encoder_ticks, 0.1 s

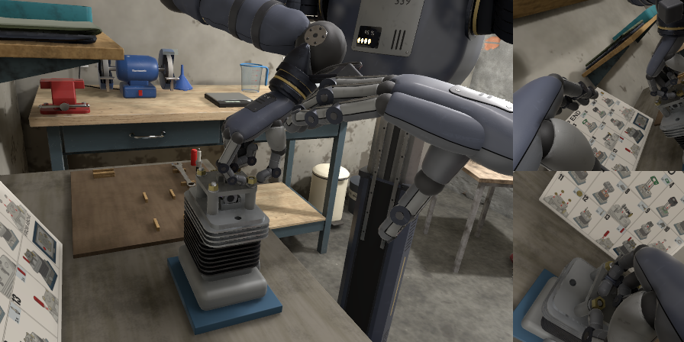R joints 89 12 -105 107 53 -95 122, 491 -2 1057, 0 0 -100, 92 -40 0, 8, tips 17 30 107, 18 62 108, 7 44 65, -10 41 58, -22 40 53. L joints 51 36 -27 64 120 -87 -74, 594 197 1166, 3 -65 -76, -4 76 -65, 96, tips 15 12 123, 21 -106 124, 4 -107 125, -13 -107 121, -28 -103 103. Torso joints 840. Base. Camera 895 335 1286, -72 -58 -36, -65 76 7
3065,2185,852,3261,2651,971,3432,8,17,30,107,18,62,108,7,44,65,-10,41,58,-22,40,53,2633,2453,1742,2771,3417,1061,1202,96,15,12,123,21,-106,124,4,-107,125,-13,-107,121,-28,-103,103,840,0,0,2048

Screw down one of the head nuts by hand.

3086,2273,824,3333,2575,1158,3202,8,17,30,106,17,63,108,7,44,71,-10,39,61,-21,40,56,2633,2453,1742,2770,3417,1061,1201,96,16,12,123,21,-106,124,4,-106,125,-13,-107,122,-28,-105,103,840,0,0,2048
